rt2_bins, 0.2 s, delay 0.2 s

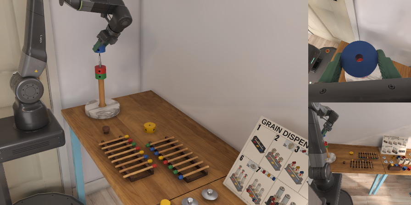R 447 107 363, -31 59 -75, 89 46 -1, 57. Camera -113 -1326 800, 48 76 -44, 85 -52 2

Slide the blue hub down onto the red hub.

0 128 128 110 128 128 128 149
